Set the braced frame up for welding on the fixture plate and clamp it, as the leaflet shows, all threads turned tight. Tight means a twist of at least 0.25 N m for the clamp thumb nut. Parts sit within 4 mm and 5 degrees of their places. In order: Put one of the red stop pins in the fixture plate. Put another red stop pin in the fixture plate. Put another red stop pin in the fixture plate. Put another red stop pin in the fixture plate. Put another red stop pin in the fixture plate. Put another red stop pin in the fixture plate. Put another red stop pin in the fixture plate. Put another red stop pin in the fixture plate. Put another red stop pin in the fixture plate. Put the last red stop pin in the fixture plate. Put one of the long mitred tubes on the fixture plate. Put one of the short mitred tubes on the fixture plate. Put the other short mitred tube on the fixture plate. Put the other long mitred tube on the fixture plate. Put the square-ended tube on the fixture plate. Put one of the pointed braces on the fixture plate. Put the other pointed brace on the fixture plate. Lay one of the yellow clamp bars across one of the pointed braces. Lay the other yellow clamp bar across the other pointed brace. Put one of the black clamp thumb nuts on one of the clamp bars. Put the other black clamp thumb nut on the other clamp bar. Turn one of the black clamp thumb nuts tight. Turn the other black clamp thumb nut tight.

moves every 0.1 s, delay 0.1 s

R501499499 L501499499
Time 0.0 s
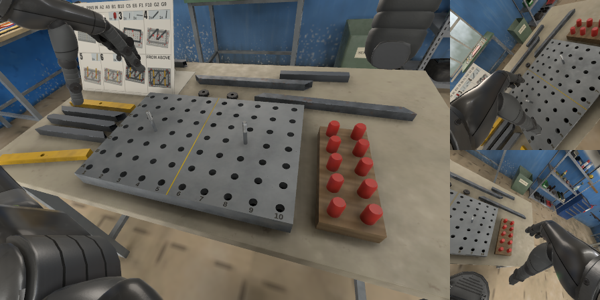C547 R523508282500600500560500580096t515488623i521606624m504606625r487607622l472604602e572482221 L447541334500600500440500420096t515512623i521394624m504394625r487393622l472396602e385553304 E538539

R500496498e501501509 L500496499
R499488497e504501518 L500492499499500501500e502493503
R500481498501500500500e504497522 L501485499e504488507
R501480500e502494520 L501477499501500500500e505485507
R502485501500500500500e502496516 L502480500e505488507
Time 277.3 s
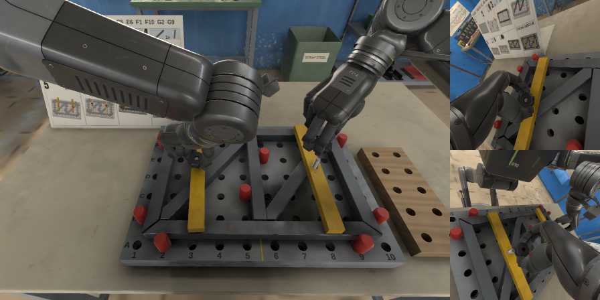C548 R548575322500600501422501437028t514526624i524569625m506569625r490543556l478542551e612557289 L486585321500600500571500429028t515475624i524432625m507431625r490457556l478458550e431508295 E500541

hold
hold
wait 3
R498499499
hold
R498499499
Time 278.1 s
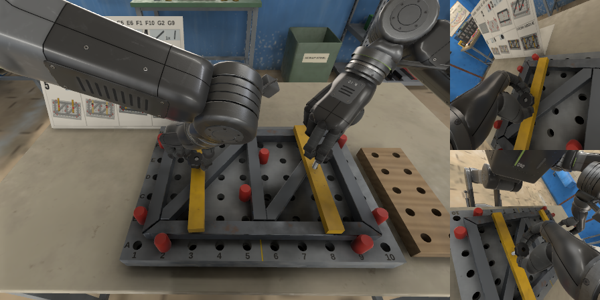C548 R548577321500600501423501436028t514526624i524569625m506569625r490543556l478542551e612558288 L486585321500600500571500430028t515475624i524432625m507431625r490457556l478458550e431508295 E500541

hold
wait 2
R499501499499500500500t503524493i498487496
R499504500
R499506500
R499506499
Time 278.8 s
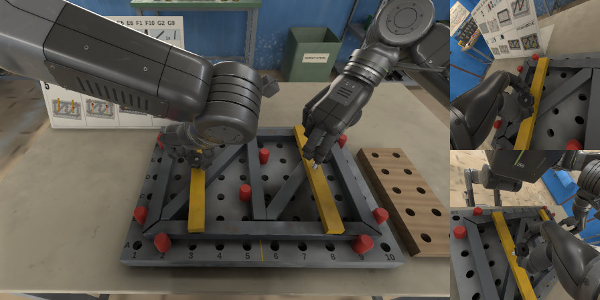C548 R548579322500600500423500436028t514525624i524569625m506568625r490543556l478542551e612558289 L486585321500600500571500429028t515475624i524432625m507431625r490457556l478458550e431508295 E500541

R499506499
R499506499
R499508499
R500510498
R500507499
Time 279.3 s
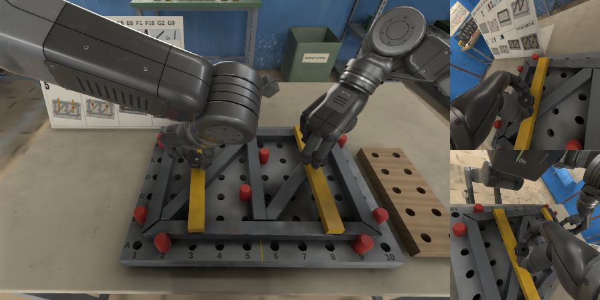C548 R548583322500600500423500436028t514525624i524569625m506568625r490543556l478542551e613560288 L486585321500600500571500429028t515475624i524432625m507431625r490457556l478458550e431508295 E500541

R499502499500500501500
hold
Rt504525492m500489497
hold
Lt500488497i499506498m500506498
Lt500499500i500501500m500501500
Lt500501500i500499500m500499500
Lt500502500i500499500m500499500
Lt500502500i500498500m500498500
Lt500503500i500498500m500497500
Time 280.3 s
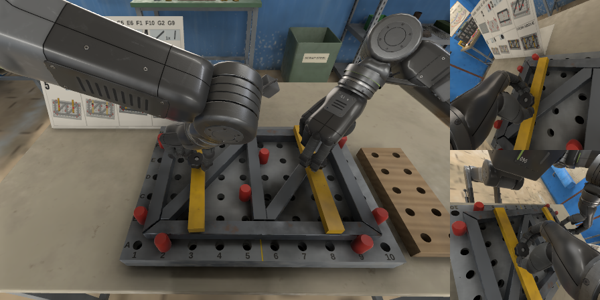C548 R548584322499600500424499436028t514525624i524569625m506568625r490543556l478542551e613561288 L486585321500600500571500429033t515477624i524430625m507429625r490457556l478458550e431508295 E500541

Lt500506500i499493500m500493500r500502503l501502502
Lm500495500r500503504l500502505
Li500496500m500498500r500502506l500501504
Ll500501506
L499494499
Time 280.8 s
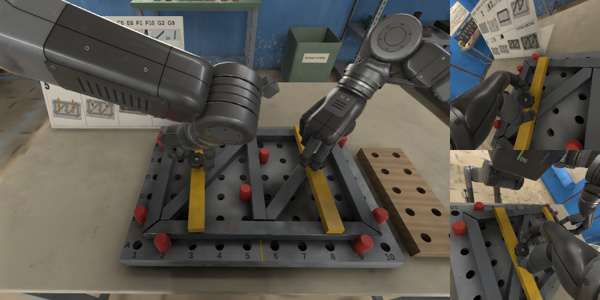C548 R548584322499600500424499436028t514525624i524569625m506568625r490543556l478542551e613561288 L486585321500600500571500429045t515483624i524423625m507423625r490460561l478460555e431509295 E500541

L499485499r500500502l501500504
L499478494500497500500r500500502l501500502
L499476486500492500500r500500502
L500481477500487500500t500505500i500496500m500495500r500500502e509485490
L500489470500483500500
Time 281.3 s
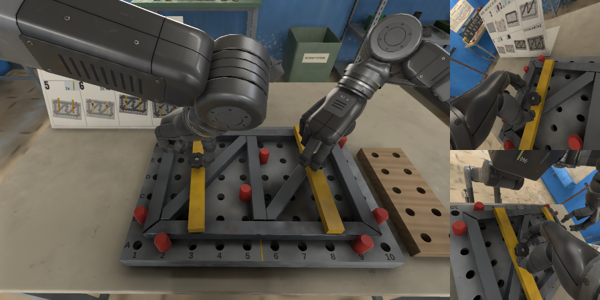C548 R548584322499600500424499436028t514525624i524569625m506568625r490543556l478542551e613561288 L486577318500600500576500435045t515483624i524423625m507423625r490460565l479461560e431505292 E500541

L499498466500481500500t500504500
L499505466500481500500e519487492
L499515470500483500500e523488492
L499526477500487500500e522497499
L499532485499491500500
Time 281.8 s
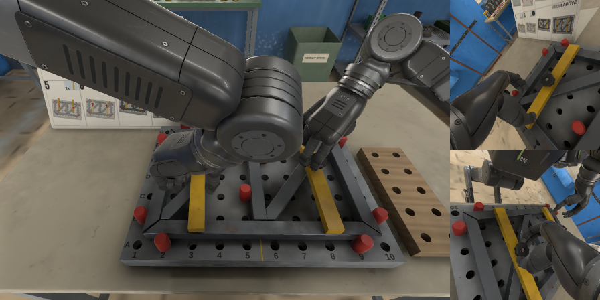C548 R548584322499600500424499436028t514525624i524569625m506568625r490543556l478542551e613561288 L486580302500600501592500461054t515488624i524419625m507419625r490460566l479461560e439498288 E500541

L499531493
L499522498
L499510499
hold
hold
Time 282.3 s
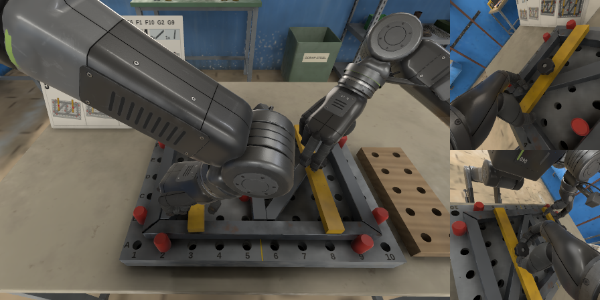C548 R548584322499600500424499436028t514525624i524569625m506568625r490543556l478542551e613561288 L486591300500600500594500466054t515488624i524419625m507419625r490460566l479461560e445502292 E500541

Rt505525492
L498499499
L495499499
L492499499
L490499500
L491500500
